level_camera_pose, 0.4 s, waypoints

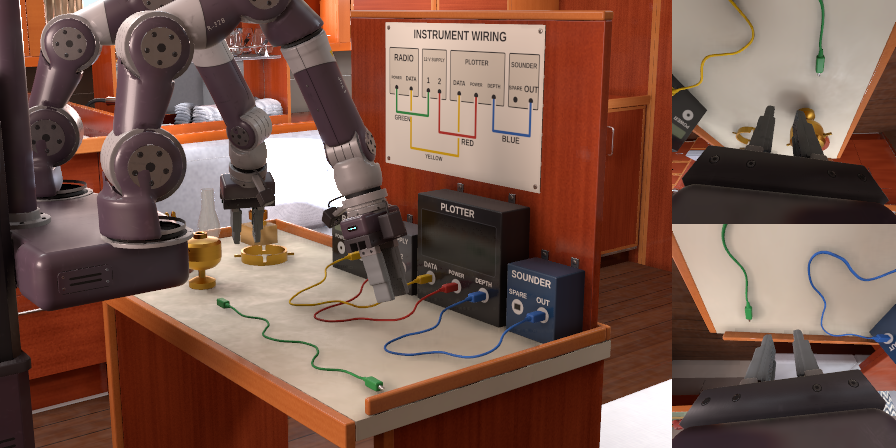R 78 430 1405, 27 94 -20, 61 0 79, 28. L -175 429 1778, -9 94 34, -96 1 -27, 28. Base. Camera 1398, 0 23 97, 100 1 0
R519607601527594480561500579028 L456607694491594534404501473028 B500500500

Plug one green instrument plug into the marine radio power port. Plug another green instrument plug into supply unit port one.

R515617581519594471583500555028 L444616686481594529417500444028
